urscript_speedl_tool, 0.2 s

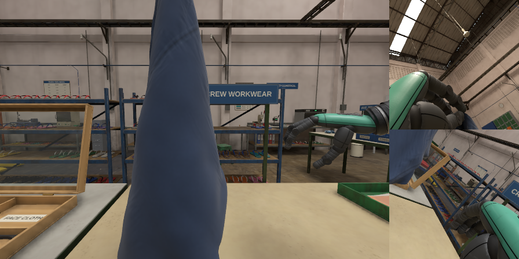R 261 95 391, -45 84 30, -70 -54 46, 56, tips 15 12 125, 21 83 125, 4 83 126, -12 84 122, -28 86 109. L -44 -309 306, 94 25 24, -24 97 -6, 0, tips 18 -46 122, 26 -55 126, 4 -51 124, -12 -48 122, -27 -50 109. Base. Head 0 -14. Camera 364, 0 10 100, 100 0 0

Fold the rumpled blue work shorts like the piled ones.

speedl(in_tool([-0.017, 0.006, 0.009, 0.04, 0.04, -0.09]), a=5) # right
rq_move(114) # right
set_thumb([0.000, 0.000, 0.000]) # right
set_index([0.002, -0.006, 0.000]) # right
set_middle([0.000, 0.000, 0.000]) # right
set_ring([0.000, 0.000, 0.000]) # right
set_little([0.000, 0.000, 0.000]) # right
speedl(in_tool([0.060, 0.000, 0.001, 0.06, 0.41, 0.12]), a=5) # left
rq_move(255) # left
set_thumb([0.000, 0.000, 0.000]) # left
set_index([0.000, 0.000, 0.000]) # left
set_middle([0.000, 0.000, 0.000]) # left
set_ring([0.000, 0.000, 0.000]) # left
set_little([0.000, 0.000, 0.000]) # left
set_base([0.000, 0.000, 0.00])
set_head([0.00, 0.00])
